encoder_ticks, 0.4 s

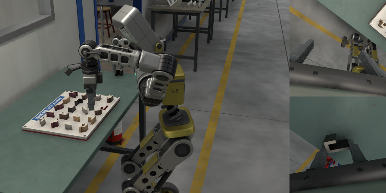R joints 89 116 -89 98 91 -90 -144, 205 -606 35, 0 0 -100, 81 58 0, 49. L joints 12 133 7 102 136 -99 14, 303 385 294, 0 0 -100, 0 -100 0, 110. Torso joints 286. Base. Camera 185 1669 907, -6 -90 -42, -100 7 -1
3061,3370,1039,3164,3078,1020,414,49,2190,3558,2131,3210,3596,921,2207,110,286,0,0,2048

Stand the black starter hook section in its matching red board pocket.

3066,3363,1117,3157,3087,938,414,39,2189,3558,2131,3210,3596,921,2207,110,286,0,0,2048
